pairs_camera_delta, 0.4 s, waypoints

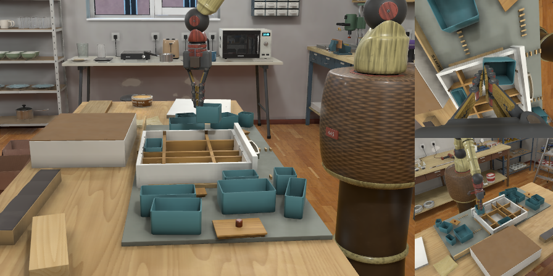R -32 -123 1674, 1 97 26, 98 4 -18, 2. Base. Camera 509, 0 -96 -27

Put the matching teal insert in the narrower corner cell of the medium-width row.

position x=+41 y=+34 z=-18 rotation rx=-0.2 ry=-14.6 rz=-4.4 grip=-2 | base forward=+0 left=+0 turn_left=+0.0
